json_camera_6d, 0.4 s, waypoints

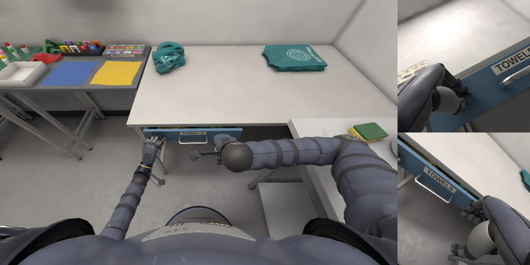R 75 83 575, -1 56 83, -1 -83 56, 57, tips 14 11 124, 21 83 126, 4 83 125, -13 83 122, -28 85 110. L -180 34 735, 33 -59 74, -10 76 64, 0, tips 14 -40 124, 22 -50 125, 4 -50 125, -12 -48 120, -27 -53 109. Base. Head 0 56. Camera 1375, 0 -56 -83
{"right": {"position": [0.075, 0.083, 0.575], "rotation": [-1.000, 0.006, -0.010, -0.010, -0.827, 0.563], "gripper": 0.057, "thumb": [0.014, 0.011, 0.124], "index": [0.021, 0.083, 0.126], "middle": [0.004, 0.083, 0.125], "ring": [-0.013, 0.083, 0.122], "little": [-0.028, 0.085, 0.110]}, "left": {"position": [-0.180, 0.034, 0.735], "rotation": [0.938, 0.285, -0.197, -0.095, 0.759, 0.645], "gripper": 0.000, "thumb": [0.014, -0.040, 0.124], "index": [0.022, -0.050, 0.125], "middle": [0.004, -0.050, 0.125], "ring": [-0.012, -0.048, 0.120], "little": [-0.027, -0.053, 0.109]}, "base": [0.000, 0.000, 0.000], "head": [-0.001, 0.976]}

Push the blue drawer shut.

{"right": {"position": [0.075, 0.082, 0.575], "rotation": [-1.000, 0.006, -0.010, -0.010, -0.826, 0.563], "gripper": 0.057, "thumb": [0.015, 0.011, 0.124], "index": [0.021, 0.083, 0.126], "middle": [0.004, 0.083, 0.125], "ring": [-0.013, 0.084, 0.122], "little": [-0.027, 0.085, 0.110]}, "left": {"position": [-0.181, 0.016, 0.749], "rotation": [0.953, 0.251, -0.172, -0.082, 0.756, 0.650], "gripper": 0.000, "thumb": [0.015, -0.044, 0.123], "index": [0.022, -0.052, 0.125], "middle": [0.004, -0.049, 0.124], "ring": [-0.013, -0.051, 0.122], "little": [-0.028, -0.052, 0.109]}, "base": [0.000, 0.000, 0.000], "head": [-0.001, 0.976]}
